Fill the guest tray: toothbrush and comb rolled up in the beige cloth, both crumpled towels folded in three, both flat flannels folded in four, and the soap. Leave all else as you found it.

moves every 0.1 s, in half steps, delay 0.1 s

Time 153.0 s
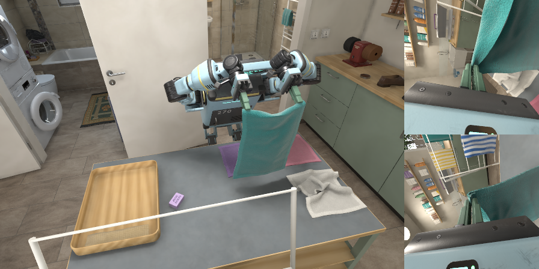C536 R537612440517547413491588546005e463623508 L590612450517547413491588546004e636622539

hold
hold
hold
hold
hold
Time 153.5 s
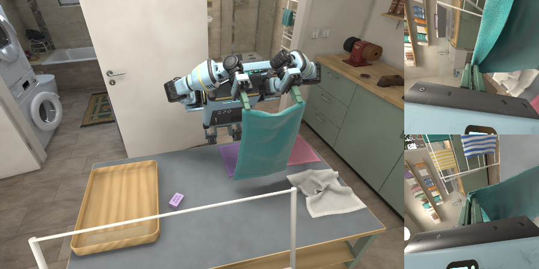C536 R537612440517547413491588546005e463623508 L590612450517547413491588546004e636622539

hold
hold
hold
hold
hold
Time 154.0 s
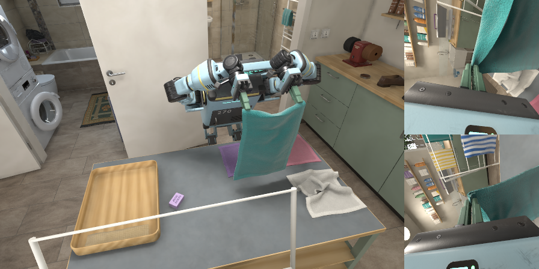C536 R537612440517547413491588546005e463623508 L590612450517547413491588546004e636622539

hold
hold
hold
hold
hold
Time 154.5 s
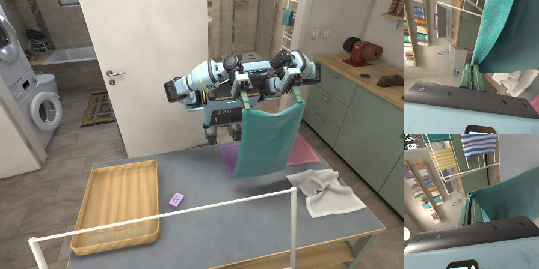C536 R537612440517547413491588546005e463623508 L590612450517547413491588546004e636622539

hold
hold
hold
hold
R501496496 L501496496
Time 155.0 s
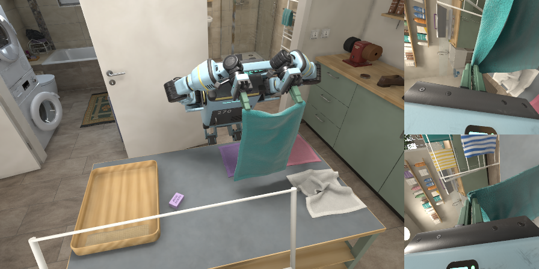C536 R537612440517547413491588546005e463623508 L590612450517547413491588546004e636622539

R502494490498500500500 L502494490
R503490484496500499500 L503490484498500500500
R504488480 L504488478496500497500
R504486478496500499500 L504486476494500497500
R504484478496500499500 L502484476
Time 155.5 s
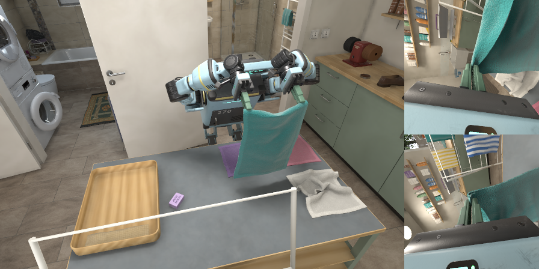C536 R538610437517546413492589545005e465622508 L591610447517545412492589544004e634622538

R504484478496500499500 L504484476496500499500
R504486478496500499500 L504484478496500499500
R503490484496500499500 L503490482496500499500
R502492490 L502492488
R501496494
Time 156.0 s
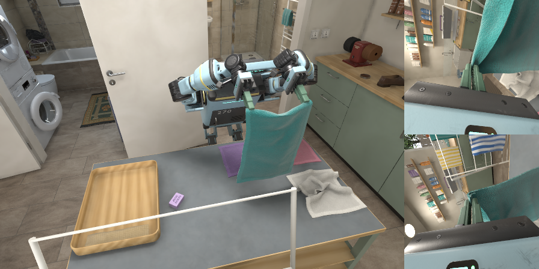C536 R539607431517543411492590542005e469622507 L592607441517542411493591542004e631622536

R500498498498500500500
hold
hold
hold
B500499500
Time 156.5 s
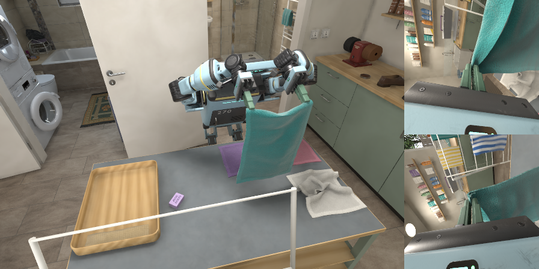C536 R539606431517542411492591541005e469622507 L592606441517542411493591542004e630622536

B499497500
L498500500 B499495500
B499493500
B498491500
B497489500
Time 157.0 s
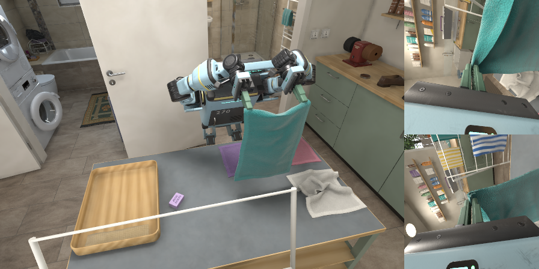C536 R536606431517542411492591541005e467622507 L589606441517542411493591541004e628622536

B497487500
B497485499
B496483499
B496481500
B496479500
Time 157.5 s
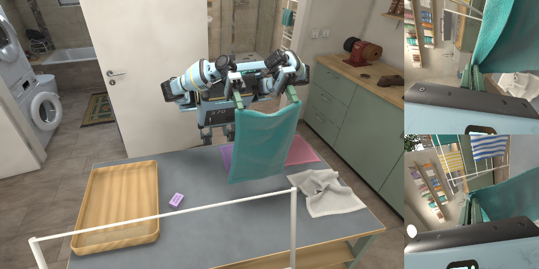C536 R528606431517542411492591541005e459622508 L581606441517542411493591542004e620622536

B495477500
B494476500
B494474500
B494472499
B494471499
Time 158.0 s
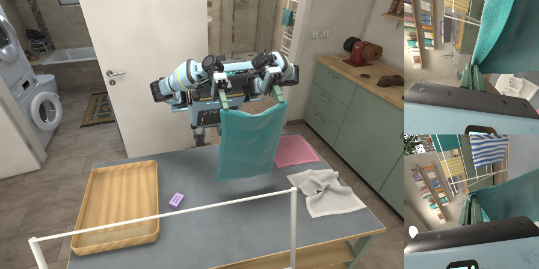C536 R514606432517542411492591541005e446622508 L567606442517542411493591541004e607622537

B493469499
B493468500
B492467500
B492465500
B492464499
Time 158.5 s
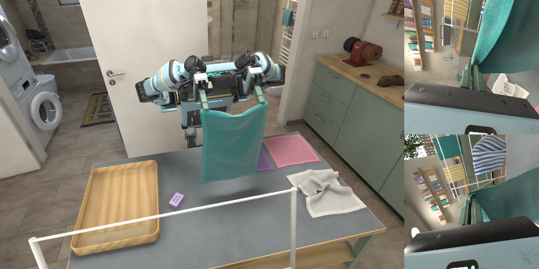C536 R496606433517542411492591541005e428622509 L549606442517542411493591542004e590622537

B492463499
B492463499
B492462500
B491461500
B491461499
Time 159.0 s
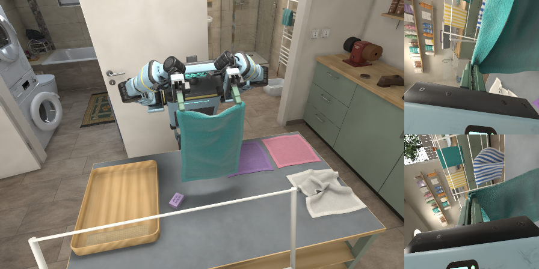C536 R475606433516542411493591541005e407622510 L528606443517542411493591542004e569622538

B491461499
B491460500
B491459500
B491459499
B491460499
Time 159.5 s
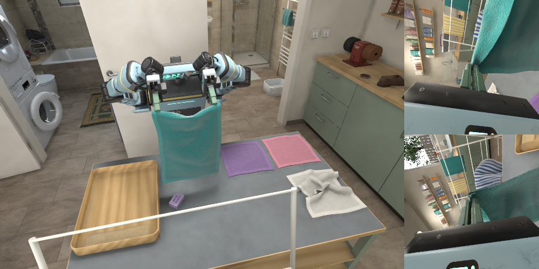C536 R452606434516542411493591541005e385622511 L505606444517542411493591542004e546622538

B491460499
B491460500
B492460500
B492461499
B492462499
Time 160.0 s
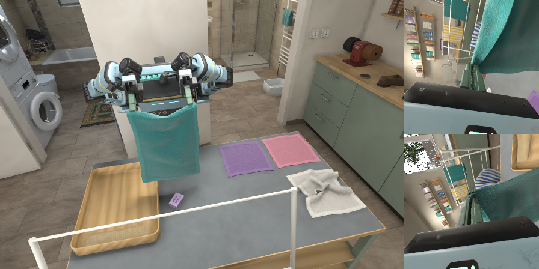C536 R429606435516542411493591541005e362622512 L482606445517542411493591542004e524622539

B491463499
B491463500
B492464500
B493465500
B493467499
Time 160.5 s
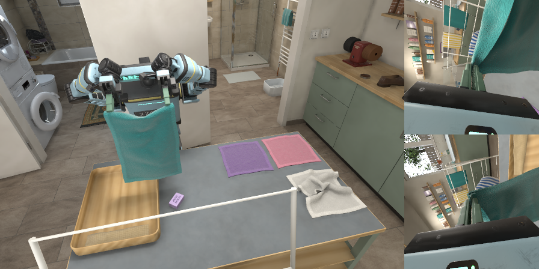C536 R408606436516542411493591541005e341622514 L461606446516542411493591542004e503622540

L502500498 B493468499
B493470499
B493471500
B494472500
B494474500
